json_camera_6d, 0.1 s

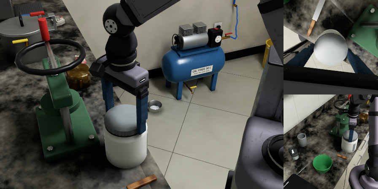R -44 63 785, 1 80 60, -73 -40 55, 108. Camera 656, 0 -80 -60
{"arm": {"position": [-0.044, 0.063, 0.785], "rotation": [-0.683, 0.440, -0.582, -0.730, -0.403, 0.552], "gripper": 0.108}}

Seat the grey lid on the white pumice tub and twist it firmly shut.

{"arm": {"position": [-0.045, 0.063, 0.785], "rotation": [-0.683, 0.435, -0.586, -0.730, -0.398, 0.555], "gripper": 0.128}}
